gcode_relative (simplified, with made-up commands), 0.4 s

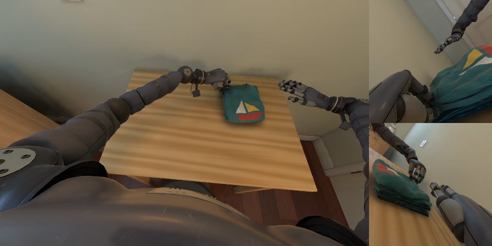R 604 -363 825, 21 55 -81, 28 76 59, 28, tips 55 104 74, 27 143 97, 4 150 106, -18 145 98, -40 123 85. L 624 -75 834, 20 -54 -82, -30 76 -58, 1, tips 16 -35 125, 21 -52 126, 5 -50 127, -13 -47 122, -28 -49 109. Camera 115 14 1341, 48 11 -87, 22 -98 0

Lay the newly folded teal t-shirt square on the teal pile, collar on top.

T1 G91 G1 X0.0 Y0.0 Z0.0 A0.0 B0.0 C0.0 S27.6
T2 G91 G1 X1.0 Y0.0 Z1.7 A0.0 B0.0 C0.0 S0.0
